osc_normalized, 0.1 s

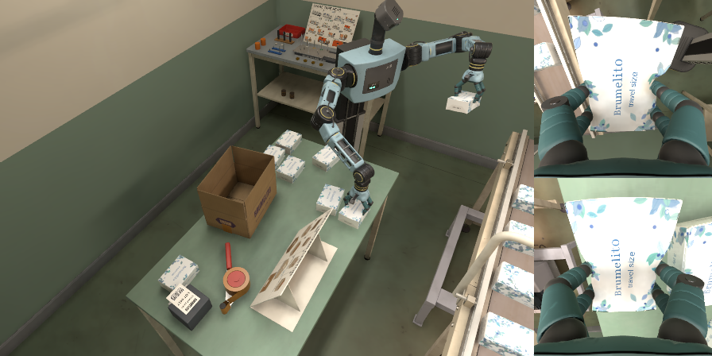R 540 -399 62, 0 0 -100, -89 -46 0, 64, tips 19 -39 131, 19 41 132, -19 42 131, -19 -41 131. L 412 298 351, 16 -12 -98, -95 -28 -13, 67, tips 18 41 131, 19 -42 132, -19 -43 131, -19 44 131. Base. Camera 1312 -1161 1338, -64 27 -72, 44 90 -6

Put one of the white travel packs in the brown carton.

[-0.019, 0.012, 0.141, 0.000, 0.000, -0.013, 0.08, 0.000, 0.000, 0.000, 0.000, 0.008, 0.000, 0.000, 0.007, 0.000, 0.000, -0.015, 0.001, 0.000, 0.000, 0.000, 0.000, 0.000, 0.000, 0.08, 0.000, 0.000, 0.000, 0.000, 0.000, 0.000, 0.000, 0.000, 0.000, 0.000, 0.000, 0.000, 0.000, 0.000, 0.000]
